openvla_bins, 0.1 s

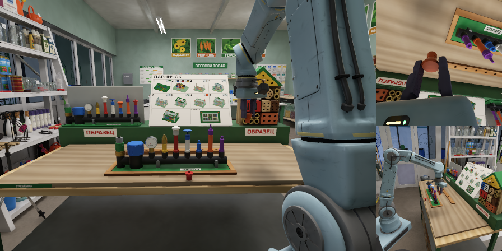R 190 -38 668, 1 98 19, -89 9 -46, 27. Base. Camera 288, 0 -98 -18

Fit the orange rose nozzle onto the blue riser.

109 121 125 128 117 126 64 128 128 128
